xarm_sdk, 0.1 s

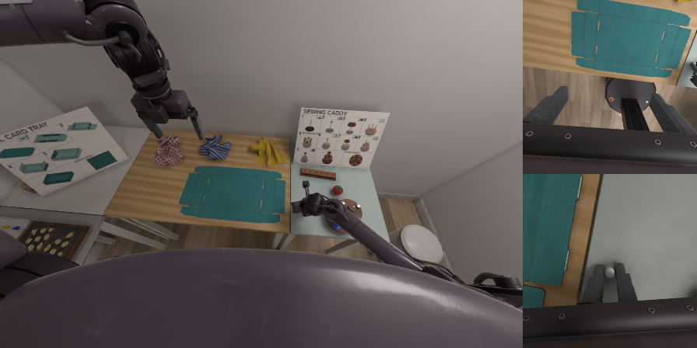R 438 -164 22, 33 8 -94, 24 -97 0, 15. L 462 249 463, 0 0 -100, 0 -100 0, 110. Base. Camera 123 4 821, 52 3 -85, 5 -100 0
right.set_servo_cartesian([438.2, -163.5, 22.3, 179.8, -20.1, 13.7])
right.set_gripper_position(118)
left.set_servo_cartesian([462.0, 249.4, 463.1, 180.0, 0.1, 0.0])
left.set_gripper_position(850)
base.move(0.0, 0.0, 0.0)

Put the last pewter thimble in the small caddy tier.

right.set_servo_cartesian([438.2, -163.3, 24.3, 179.8, -20.1, 13.7])
right.set_gripper_position(0)
left.set_servo_cartesian([462.1, 249.2, 463.0, 179.9, 0.2, 0.0])
base.move(0.0, -0.1, 0.0)
